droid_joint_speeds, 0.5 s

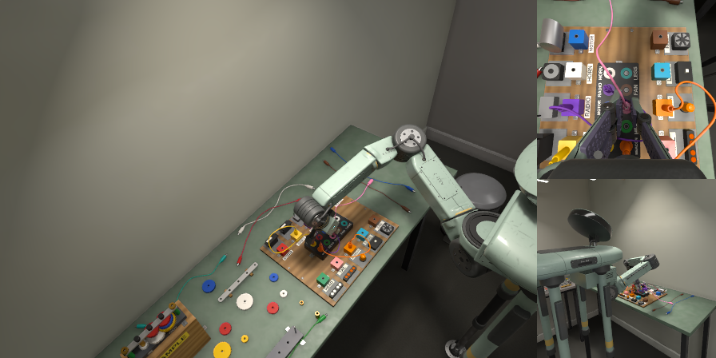R joints 27 116 -94 109 -71 105 -11, 631 113 78, -1 -46 -89, -100 1 0, 12. Torso joints 583. Base. Camera 208 680 1129, 54 -42 -73, -72 -68 -14

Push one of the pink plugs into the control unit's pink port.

[-0.01, -0.03, -0.04, 0.01, -0.03, -0.03, 0.02, 0.95, -0.001, 0.000, 0.000, 0.000]
